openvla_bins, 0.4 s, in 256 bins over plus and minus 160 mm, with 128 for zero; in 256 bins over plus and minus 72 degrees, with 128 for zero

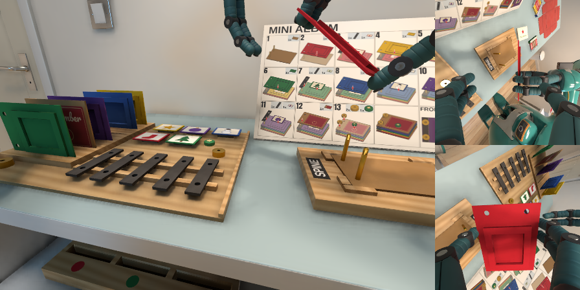R 144 -116 225, -48 58 66, -53 -79 31, 95, tips 0 -57 145, 12 56 147, -12 56 147. L 87 -188 279, 54 83 -11, 52 -43 -74, 110, tips 0 64 145, 12 -63 147, -12 -62 147. Base. Head 30 21. Camera 1019, 0 -93 -36

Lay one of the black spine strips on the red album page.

147 142 132 113 151 131 163 128 128 128 128 128 128 128 128 128 109 151 122 143 146 142 222 128 128 128 128 128 128 128 128 128 128 128 128 128 128
